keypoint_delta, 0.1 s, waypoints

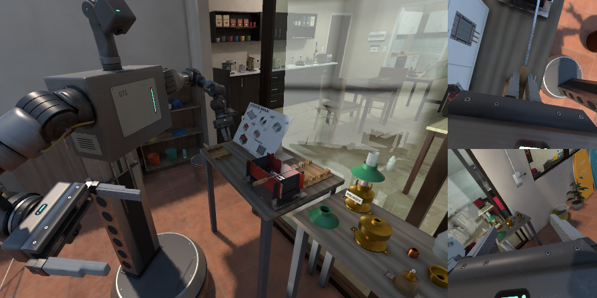R -172 243 228, 98 17 -2, -6 21 -98, 110. L 2 491 1104, 22 90 -37, -86 0 -51, 13. Base. Camera 634, -2 45 89, 100 4 0

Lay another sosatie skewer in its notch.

R501501500 L544480396525500512499500504 B499500500
